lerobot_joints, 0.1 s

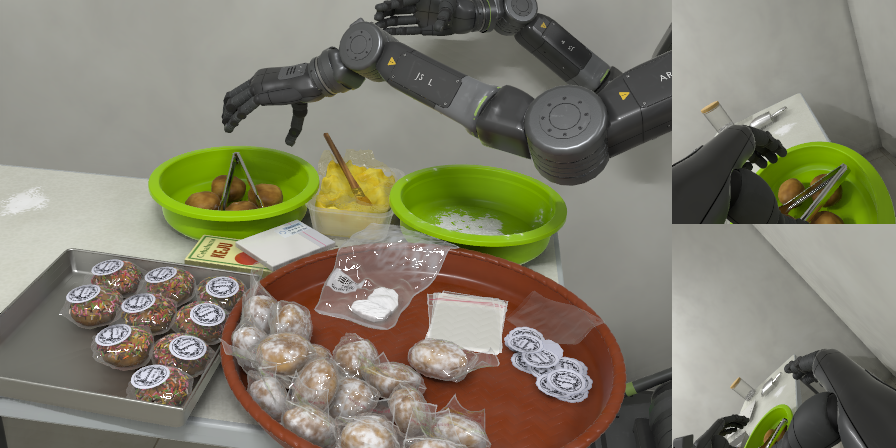R joints 14 13 8 113 -122 45 -131, 546 -185 253, 44 90 -6, 90 -43 7, 96, tips 15 -12 123, 21 106 124, 4 106 125, -13 107 122, -28 104 102. L joints 63 16 -50 63 20 -49 51, 736 103 145, 34 -20 -92, -94 -11 -33, 76, tips 15 -1 125, 21 -93 126, 4 -93 126, -12 -93 122, -28 -92 108. Torso joints 277. Camera 434 1306 631, 13 -88 -46, -99 -17 3
{"right_j1.pos": 14.4, "right_j2.pos": 12.7, "right_j3.pos": 7.9, "right_j4.pos": 112.6, "right_j5.pos": -122.3, "right_j6.pos": 45.1, "right_j7.pos": -130.5, "right_grip.pos": 100, "right_thumb_x.pos": 14.9, "right_thumb_y.pos": -12.0, "right_thumb_z.pos": 123.1, "right_index_x.pos": 21.1, "right_index_y.pos": 105.6, "right_index_z.pos": 124.2, "right_middle_x.pos": 3.9, "right_middle_y.pos": 106.3, "right_middle_z.pos": 125.3, "right_ring_x.pos": -12.6, "right_ring_y.pos": 106.7, "right_ring_z.pos": 121.6, "right_little_x.pos": -28.1, "right_little_y.pos": 104.3, "right_little_z.pos": 102.2, "left_j1.pos": 63.0, "left_j2.pos": 15.5, "left_j3.pos": -50.2, "left_j4.pos": 62.6, "left_j5.pos": 20.2, "left_j6.pos": -49.3, "left_j7.pos": 50.5, "left_grip.pos": 79, "left_thumb_x.pos": 15.3, "left_thumb_y.pos": -1.4, "left_thumb_z.pos": 124.8, "left_index_x.pos": 20.9, "left_index_y.pos": -92.6, "left_index_z.pos": 125.9, "left_middle_x.pos": 3.9, "left_middle_y.pos": -92.8, "left_middle_z.pos": 125.5, "left_ring_x.pos": -12.5, "left_ring_y.pos": -93.1, "left_ring_z.pos": 122.0, "left_little_x.pos": -27.7, "left_little_y.pos": -92.4, "left_little_z.pos": 107.8, "t1.pos": 276.6}

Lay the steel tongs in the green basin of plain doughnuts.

{"right_j1.pos": 14.4, "right_j2.pos": 12.7, "right_j3.pos": 7.9, "right_j4.pos": 112.5, "right_j5.pos": -122.3, "right_j6.pos": 45.1, "right_j7.pos": -130.5, "right_grip.pos": 100, "right_thumb_x.pos": 14.9, "right_thumb_y.pos": -12.0, "right_thumb_z.pos": 123.1, "right_index_x.pos": 21.1, "right_index_y.pos": 105.6, "right_index_z.pos": 124.2, "right_middle_x.pos": 3.9, "right_middle_y.pos": 106.3, "right_middle_z.pos": 125.3, "right_ring_x.pos": -12.6, "right_ring_y.pos": 106.7, "right_ring_z.pos": 121.6, "right_little_x.pos": -28.1, "right_little_y.pos": 104.3, "right_little_z.pos": 102.2, "left_j1.pos": 60.9, "left_j2.pos": 20.8, "left_j3.pos": -48.7, "left_j4.pos": 77.1, "left_j5.pos": 20.7, "left_j6.pos": -58.6, "left_j7.pos": 52.6, "left_grip.pos": 89, "left_thumb_x.pos": 15.4, "left_thumb_y.pos": 3.6, "left_thumb_z.pos": 124.7, "left_index_x.pos": 20.9, "left_index_y.pos": -96.4, "left_index_z.pos": 125.8, "left_middle_x.pos": 4.0, "left_middle_y.pos": -97.1, "left_middle_z.pos": 125.4, "left_ring_x.pos": -12.4, "left_ring_y.pos": -97.1, "left_ring_z.pos": 121.9, "left_little_x.pos": -27.7, "left_little_y.pos": -96.5, "left_little_z.pos": 106.8, "t1.pos": 276.6}
